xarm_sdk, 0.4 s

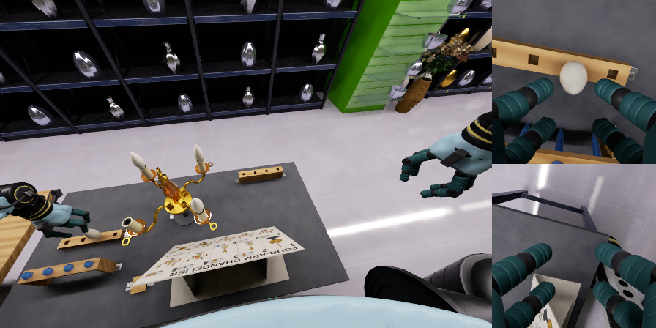R 275 -468 400, 0 0 -100, -96 -27 0, 33, tips 18 -25 131, 19 24 131, -19 24 131, -19 -24 131. L 432 540 139, 0 0 -100, 18 -98 0, 31, tips 19 24 131, 19 -24 131, -19 -24 131, -19 24 131. Base. Head -10 50. Camera 127 -13 736, 63 -11 -77, -17 -98 0
right.set_servo_cartesian([274.7, -468.4, 400.4, -179.9, -0.1, -74.1])
right.set_gripper_position(248)
right.move_thumb(18.4, -24.6, 130.9)
right.move_index(18.6, 24.2, 130.9)
right.move_middle(-18.6, 24.1, 131.0)
right.move_ring(-18.6, -24.4, 131.3)
left.set_servo_cartesian([432.2, 540.5, 138.8, 180.0, 0.1, 10.3])
left.set_gripper_position(236)
left.move_thumb(18.8, 23.6, 130.8)
left.move_index(18.6, -23.6, 130.9)
left.move_middle(-18.6, -23.5, 131.1)
left.move_ring(-18.6, 24.2, 130.8)
base.move(0.0, 0.0, 0.0)
head.move(-10.0, 50.1)

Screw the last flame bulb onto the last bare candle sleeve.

right.set_servo_cartesian([275.2, -468.1, 400.4, -180.0, -0.1, -74.1])
right.set_gripper_position(252)
right.move_thumb(18.1, -24.7, 131.1)
right.move_index(18.6, 25.2, 130.7)
right.move_middle(-18.6, 24.2, 131.1)
left.set_servo_cartesian([434.4, 540.8, 84.0, 180.0, 0.0, 10.3])
left.set_gripper_position(154)
left.move_thumb(18.8, 17.8, 129.6)
left.move_index(18.6, -14.6, 128.8)
left.move_middle(-18.6, -13.5, 128.9)
left.move_ring(-18.6, 15.1, 128.6)
base.move(0.0, 0.1, 0.0)
